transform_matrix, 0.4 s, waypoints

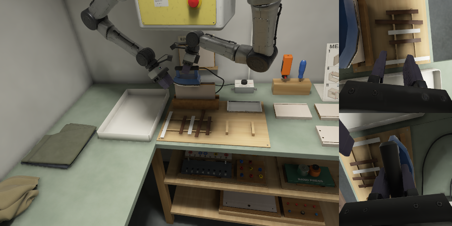R 241 129 233, -10 33 -94, 98 21 -2, 25. L 121 181 209, -2 -61 -79, -100 4 0, 34. Base. Camera -798 -334 778, 70 41 -58, 42 -90 -13
right matrix: -0.191 0.977 -0.096 0.241 0.920 0.212 0.330 0.129 0.343 -0.025 -0.939 0.233; gripper: 0.025
left matrix: -0.032 -0.999 -0.023 0.121 -0.790 0.039 -0.612 0.181 0.612 -0.001 -0.790 0.209; gripper: 0.034
base: 0.000 0.000 0.000

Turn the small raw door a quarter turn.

right matrix: -0.192 0.977 -0.093 0.243 0.919 0.212 0.331 0.121 0.343 -0.022 -0.939 0.269; gripper: 0.000
left matrix: -0.032 -0.999 -0.023 0.121 -0.790 0.039 -0.612 0.181 0.612 -0.001 -0.791 0.209
